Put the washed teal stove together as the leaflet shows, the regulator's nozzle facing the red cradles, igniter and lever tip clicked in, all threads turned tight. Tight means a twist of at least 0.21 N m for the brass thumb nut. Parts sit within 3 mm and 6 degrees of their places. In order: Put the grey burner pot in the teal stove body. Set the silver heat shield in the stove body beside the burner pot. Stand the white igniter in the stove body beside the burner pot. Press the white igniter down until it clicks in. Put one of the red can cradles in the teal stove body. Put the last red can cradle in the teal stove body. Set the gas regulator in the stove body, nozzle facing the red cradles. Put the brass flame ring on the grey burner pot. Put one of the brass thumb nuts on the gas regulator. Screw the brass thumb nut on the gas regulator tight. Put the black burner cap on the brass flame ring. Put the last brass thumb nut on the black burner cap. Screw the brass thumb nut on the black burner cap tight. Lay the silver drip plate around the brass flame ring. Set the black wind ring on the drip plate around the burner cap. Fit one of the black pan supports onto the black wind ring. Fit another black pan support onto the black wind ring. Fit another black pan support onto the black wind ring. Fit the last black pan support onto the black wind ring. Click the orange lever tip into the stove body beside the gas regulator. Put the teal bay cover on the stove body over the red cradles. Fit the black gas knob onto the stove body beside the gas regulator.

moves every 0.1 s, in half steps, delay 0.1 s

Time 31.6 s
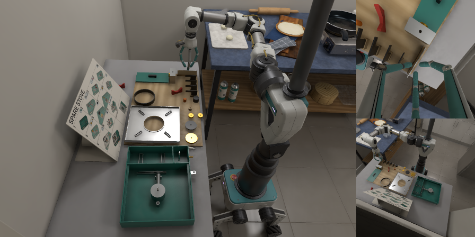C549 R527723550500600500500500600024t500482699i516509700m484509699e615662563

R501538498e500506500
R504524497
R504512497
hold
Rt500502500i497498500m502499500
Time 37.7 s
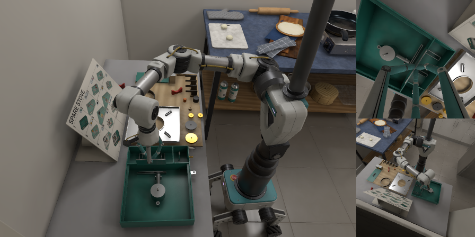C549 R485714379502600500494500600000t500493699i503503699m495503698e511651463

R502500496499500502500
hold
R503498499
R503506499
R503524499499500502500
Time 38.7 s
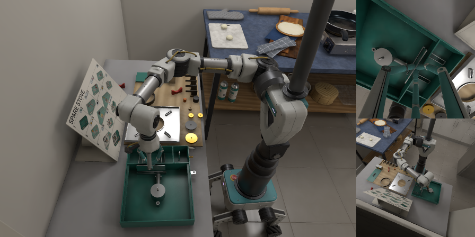C549 R484724378500600499494501600000t500493699i503503699m495503698e510655464

R503518499
hold
hold
R501500498
hold
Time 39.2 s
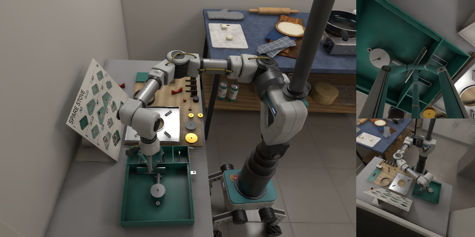C549 R484727378500600499494501600000t500493699i503503699m495503698e510658464

R501500498502498501500
R501504498504498502500
R502508496508500502500
R501510494517500502500
R500510491528500502500
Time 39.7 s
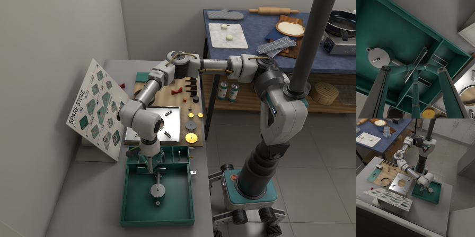C549 R485728378500600501494499600000t500493699i503503699m495503698e510658463

R499510488535500501500
R499512488537500502500t500515494i482488491m517490492
R499510493528500502500t500505499i494496498m506496498
Rt500499501i501499500m500499500
R500506500508500502500t500498501i501499500m499499500
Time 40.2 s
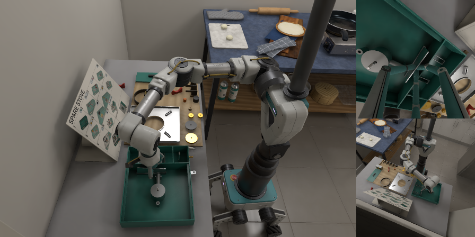C549 R484729377499598522494478597001t500493699i503505700m494505699e512655447

Rt500498499i502500499m499500499
Rt500498499i502500499m499500499
Rt500497499i502501499m498501499
Rt500498500i502501500m498501500
Rt500499500
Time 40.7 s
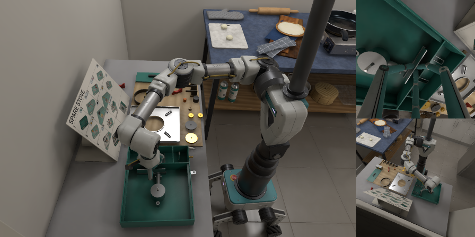C549 R484730378499597523494477597007t500488698i506506699m492505698e512655446

Rt500501500
Rm499501501
hold
hold
Rm499501500
hold
R503500499
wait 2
R502470501
R509440504t500497501i505502500m495503501
R538418527498500499500t500492501i510504500m490506501e499452544
R576420554496500498500t500492501i509504501m492505501e497436581
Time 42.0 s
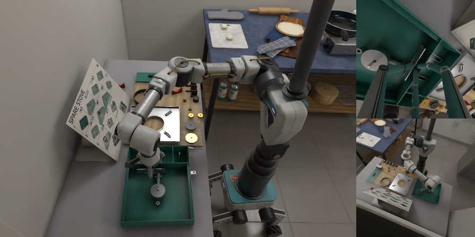C549 R486723378499597523494477597018t500485699i512508699m486509699e512651448

R606438580495498497500m497502500e496440614
R624458593493498497500t500498500e498460625
R634480600494498495500i501500500e500482629
R638496602494498495500
R636514601495498493500
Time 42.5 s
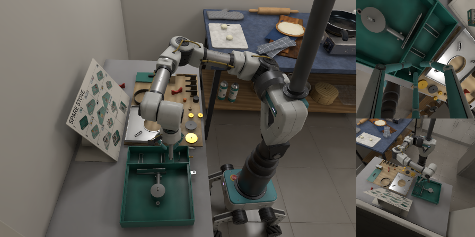C549 R509715396499598518492482598028t500480699i518510700m482511699e512643472

R631530596495498493500
R617554585495500493500
R598574569495500496500
R569582546497500496500
R541574526
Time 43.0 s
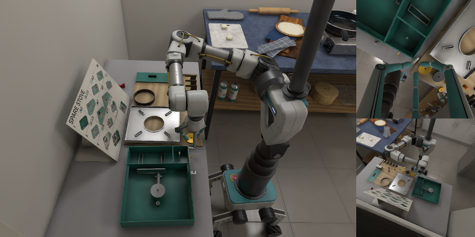C549 R529724411501599514491486599028t500480699i518510700m482511699e513647487

R519550511
R510526503
hold
hold
hold
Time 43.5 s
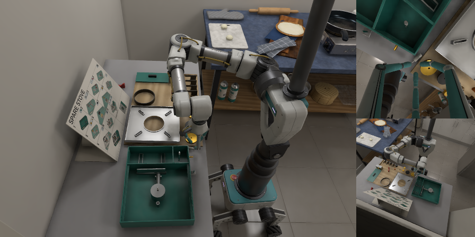C549 R533732414502599514491486599028t500480699i518510700m482511699e513653490

hold
R499512497
R499524497498500499500e501512507
R499532497
R499530497
R499520493500500500500
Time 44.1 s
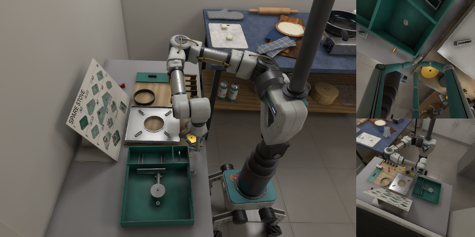C549 R532736414503599513491487599028t500480699i518510700m482511699e513655490

R500510487
R499502484
R500500482
R499498484
R499496484
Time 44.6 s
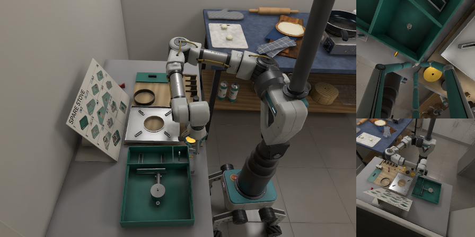C549 R532738411503599514490487599028t500480699i517511700m482511699e512656487

R499496484
R501496485
hold
hold
R502494496
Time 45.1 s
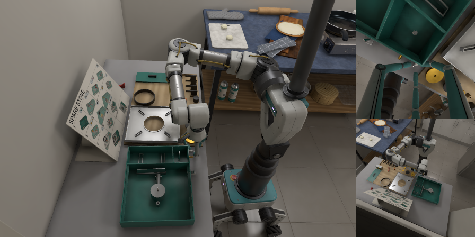C549 R531738409503599514490487599028t500480699i518510700m482511699e512656485

R501488498
R502478501
R503472504
R505470507
R507472508
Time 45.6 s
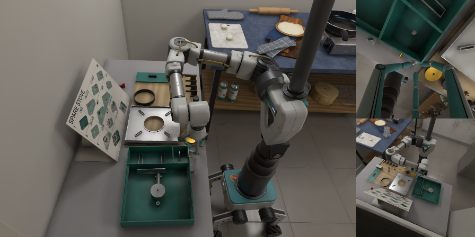C549 R532735409503599513491487599028t500480699i518510700m482511699e512655486

R508480506
hold
hold
hold
hold
R479508501488500503500t500497500i503501500m497501500
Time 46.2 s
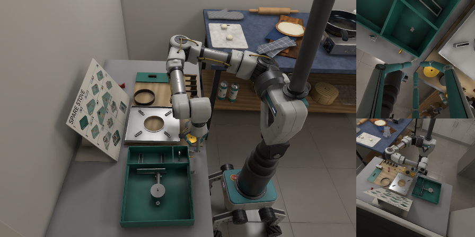C549 R532732410503599513491487599028t500480699i518510700m482511699e512653487

R462520504475500506500
R459538507473500505500i502501500
R473546505
R488536501
R499520497497500501500
